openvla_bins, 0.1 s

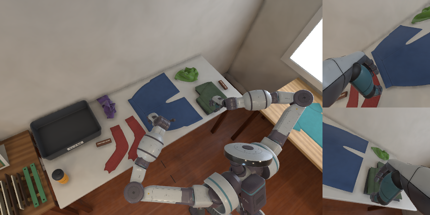R 437 1 1699, -7 54 84, -31 -81 49, 39, tips 21 28 153, 30 88 155, 6 88 154. L -56 133 1564, -9 55 83, 52 74 -43, 40, tips 21 -27 153, 30 -87 155, 6 -88 154. Base. Camera 1546, 8 -54 -84

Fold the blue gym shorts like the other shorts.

117 134 133 128 124 120 85 128 128 128 128 128 128 128 128 128 127 129 137 128 128 128 87 128 128 128 128 128 128 128 128 128 128 128 128
